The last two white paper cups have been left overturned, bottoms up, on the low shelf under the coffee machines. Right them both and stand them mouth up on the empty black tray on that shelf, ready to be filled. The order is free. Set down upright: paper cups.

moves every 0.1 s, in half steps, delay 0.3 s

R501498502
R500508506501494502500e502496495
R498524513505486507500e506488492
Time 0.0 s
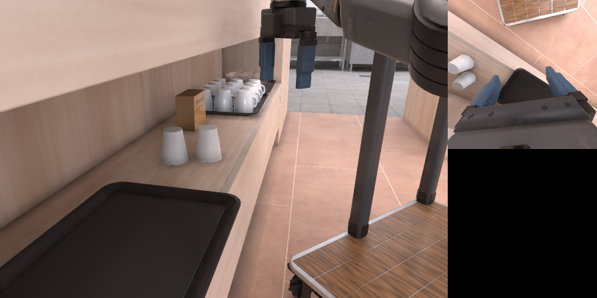C521 R528528411500600500551500414094e557502333

R498546524507476513500e511486483
R500568536512466517500e529508492
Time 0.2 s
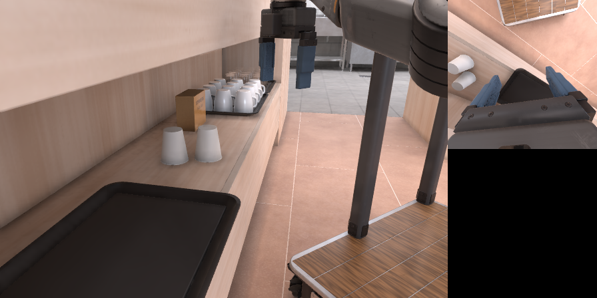C521 R528528411500600501552500414094e557502333

R498576541516458520500e553540507
R494572544520454521500e569560522
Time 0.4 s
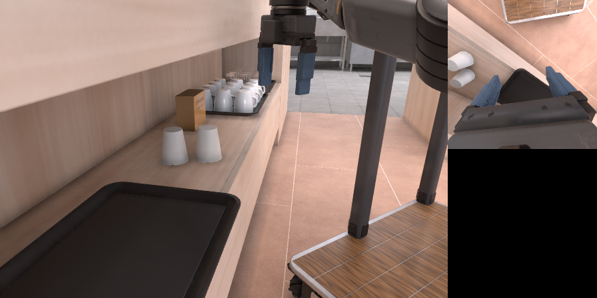C521 R527534414496600503560505420094e558500331

R491560548522454520500e574562529
R487550547524454519500e578562536
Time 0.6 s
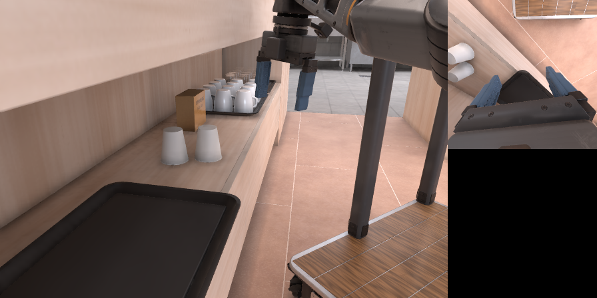C521 R527542418488599507571514431094e563504332

R487540547525454517500e580560542
R485534548527456516500e574550542
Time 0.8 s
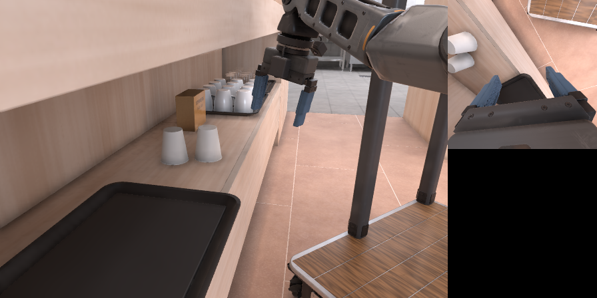C521 R526549423479597512580524446094e571511335

R482528546529458515500e566538536
R482524545532458514500e560532532
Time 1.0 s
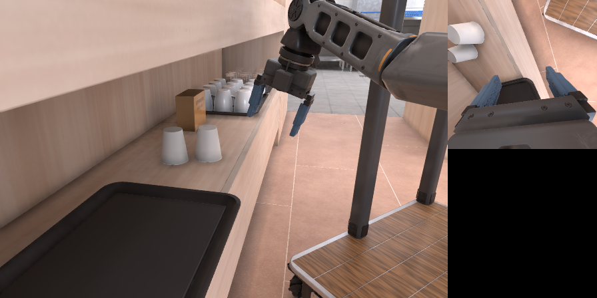C521 R525553427472595515585532459094e575515337

R482520545534458513500e556528531
R482518545534460513500e560528538
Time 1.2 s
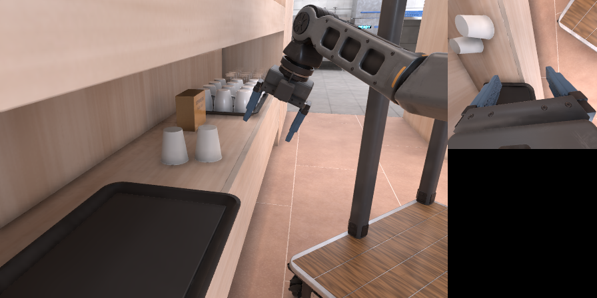C521 R523557432464591520589540477094e583520342

R484518544536462511500e574532553
R484518544539462509500e584532564
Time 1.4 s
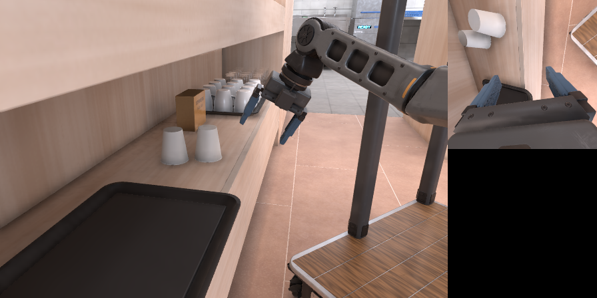C521 R520560438454585525588547502094e593526347

R482516545541464509500e581526567
R482514545541466509500e573520568
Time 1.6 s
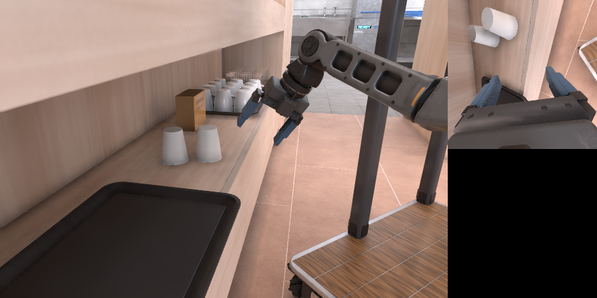C521 R518563443447580529585549521094e600529353

R483514542541470507500e562516563
R485512537536474506500e552512556
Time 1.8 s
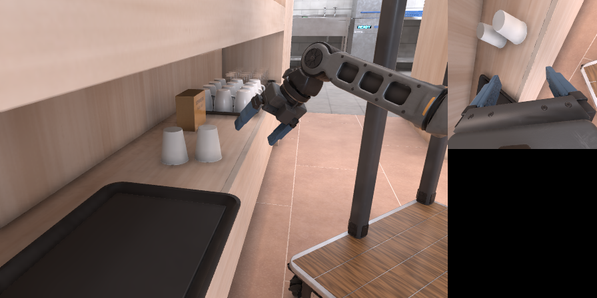C521 R516565448440573533579547540094e609532360

R489510534534478505500e552510564
R490510533533480503500e556506574
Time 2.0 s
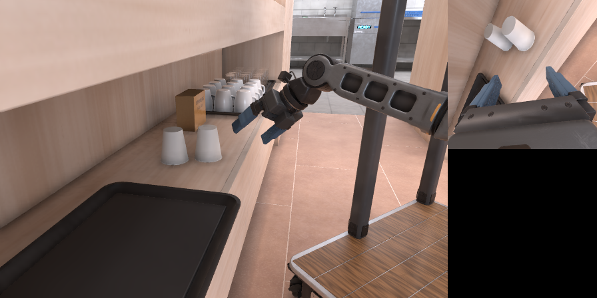C521 R514566452434566536572541556094e616534368

R490510531533482503500e553504579
R488508532533482503500e548502581
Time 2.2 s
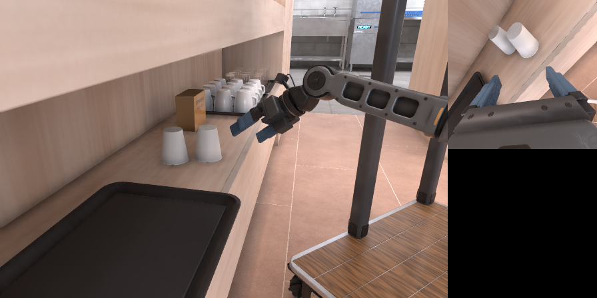C521 R512567455430561538567537564094e619535371

R487510534537482504500e542500583
R487510536542482504500e532498580
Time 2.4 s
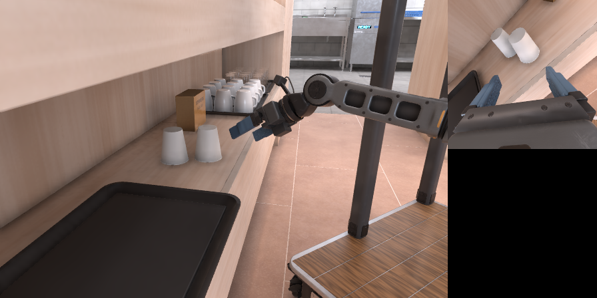C521 R511569459427555540562529573094e625535379

R489508529535484503500e519498559
R492504520526490501500e508498535
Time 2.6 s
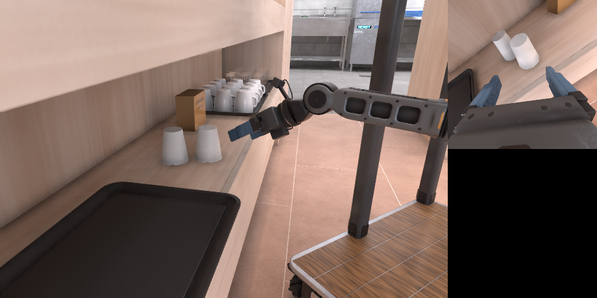C521 R509570463423547542555516582094e632536393

R497502510513496502500
hold
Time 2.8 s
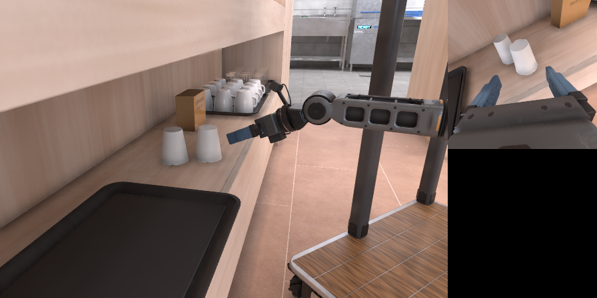C521 R507572466419540543549505587094e634536400

hold
hold
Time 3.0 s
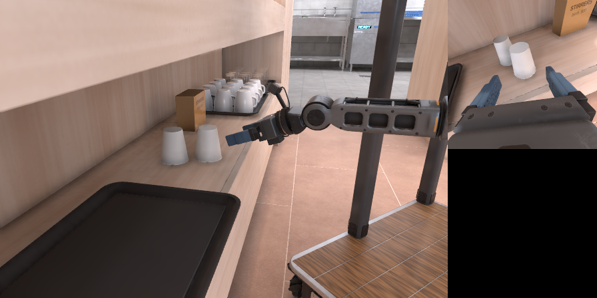C521 R507572468418537544547500588094e634535402

hold
hold
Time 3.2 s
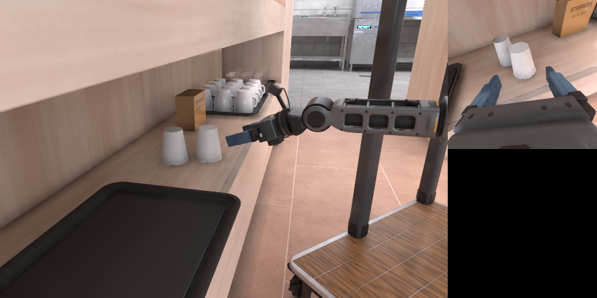C521 R507572468418537544548500588094e634535402

R503496501
hold
R501496502
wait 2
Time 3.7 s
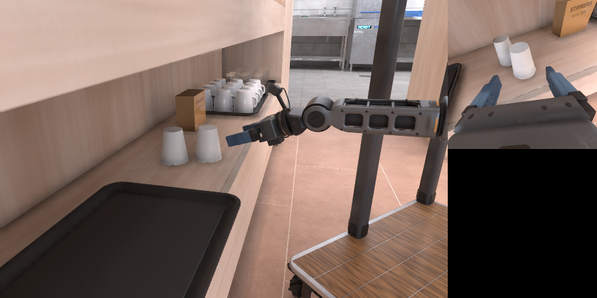C521 R507572468418537544548500588094e635535402

R489500506503500503497
R475506513505500509500e479508514
R463510521508500516500e467512520
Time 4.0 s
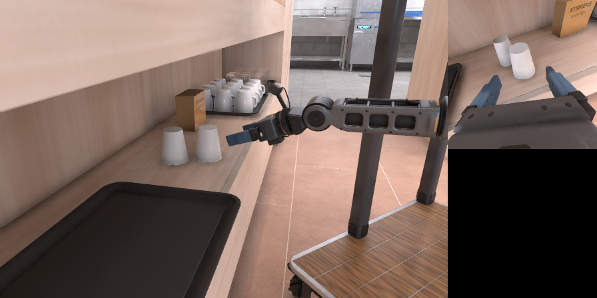C521 R507572468418537544548500588094e635535402

R454510525511500519500e453516517
R450512526511500519500e443518507
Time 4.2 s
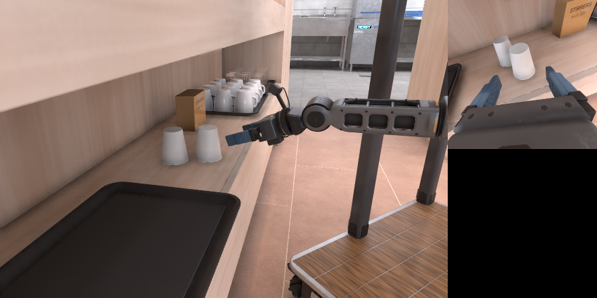C521 R506572468418536544548500588094e634536402

R450512526509500520497
R452512527509500520500
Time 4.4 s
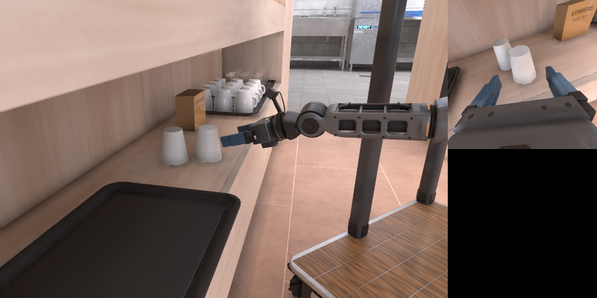C521 R501574471416528546548500588091e627538405

R451514524510500518497e419516488
R459510521509500514500e424512484
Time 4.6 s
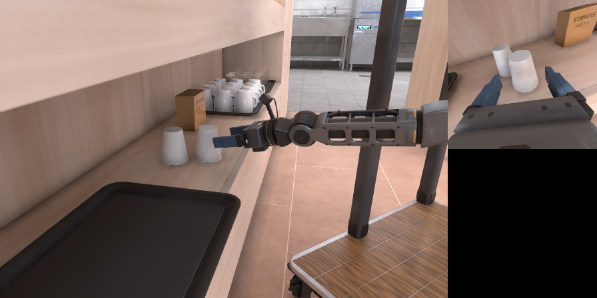C521 R496575473414522546547500588091e624539405

R470506517507500513497e446506496
R486502507
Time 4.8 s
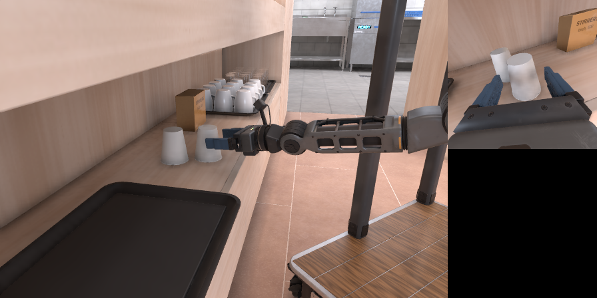C521 R490577477413512547547500588085e612542404

R496498501501500502497
R501496502
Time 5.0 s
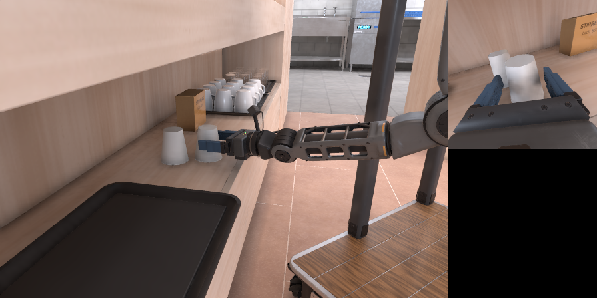C521 R485578479412506547547500588082e605543404

R501498502500500500497
hold
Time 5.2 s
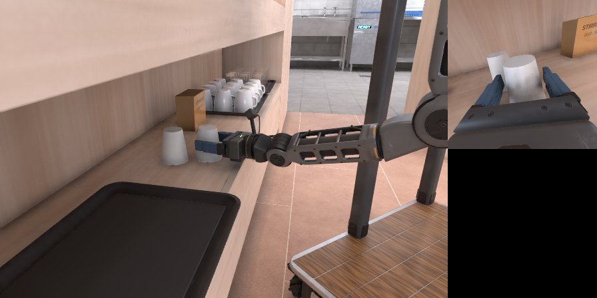C521 R484579479412503547547500588079e604543404

R502496499500500500497
hold
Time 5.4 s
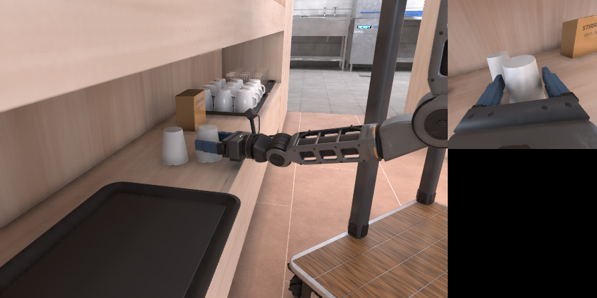C521 R484579480412503547547500588076e604543404

R503498501500500500497
R501498502
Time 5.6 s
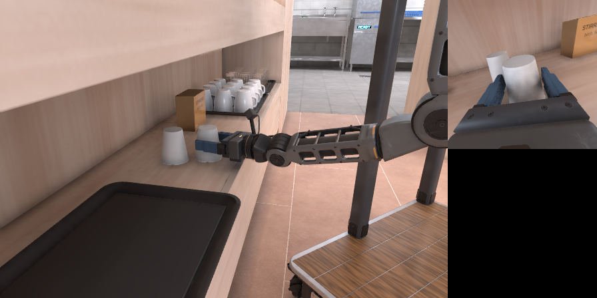C521 R484579480412503547547500588073e604543404

R500496500500500500497
hold
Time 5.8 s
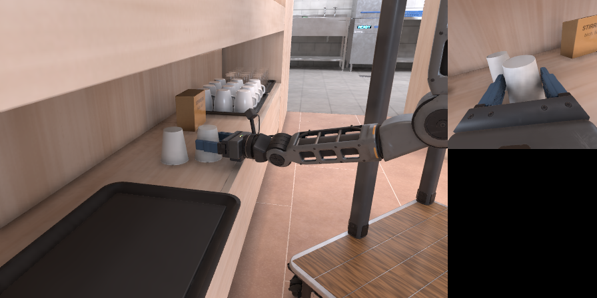C521 R484579479412504547547500588073e604543404

R502498499500500500497
hold
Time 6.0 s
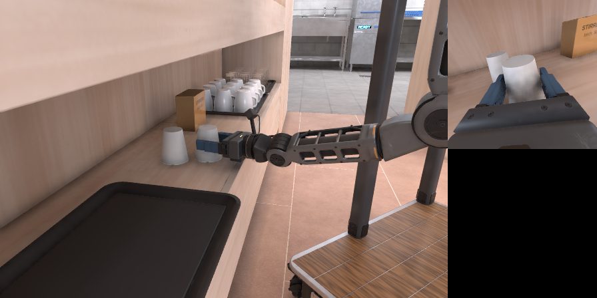C521 R484579480412504547547500588070e604543404

R503496501
R508482497
